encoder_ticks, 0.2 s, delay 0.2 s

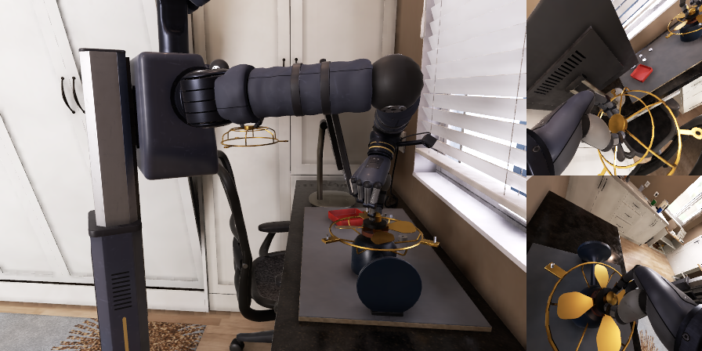R joints 98 44 -113 97 106 -105 -159, 465 -288 161, -1 1 -100, -87 -50 0, 11, tips 17 30 124, 15 65 125, 6 45 62, -10 43 56, -22 42 51. L joints 91 98 -70 134 98 -67 9, 404 321 326, 0 0 -100, -87 49 1, 33, tips 15 -23 124, 23 -71 125, 7 -72 125, -10 -43 56, -22 -42 51. Torso joints 705. Base. Camera -117 -932 454, 41 89 -23, 91 -42 -2
3159,2546,760,3146,3256,848,239,11,17,30,124,15,65,125,6,45,62,-10,43,56,-22,42,51,3081,3165,1247,3577,3165,1285,2147,33,15,-23,124,23,-71,125,7,-72,125,-10,-43,56,-22,-42,51,705,0,0,2048

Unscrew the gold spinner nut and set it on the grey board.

3156,2548,758,3150,3249,855,241,0,17,46,119,18,50,120,6,45,62,-11,43,56,-22,42,51,3070,3171,1242,3582,3157,1299,2145,18,18,-48,117,24,-59,122,5,-59,121,-10,-43,56,-21,-42,51,711,0,0,2048
